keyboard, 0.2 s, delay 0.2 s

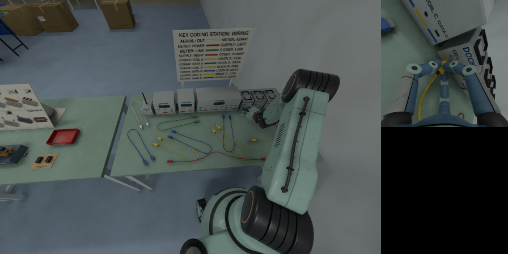R 411 716 628, -6 57 82, 84 -41 35, 7, tips 0 -14 146, 4 2 143, -13 8 146. Base. Head -11 56. Camera 767, 0 83 55, 100 0 0

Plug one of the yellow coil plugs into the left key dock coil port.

> w4 z8 thumb 0 7 -7 index -9 -5 -7 middle 9 -4 -11
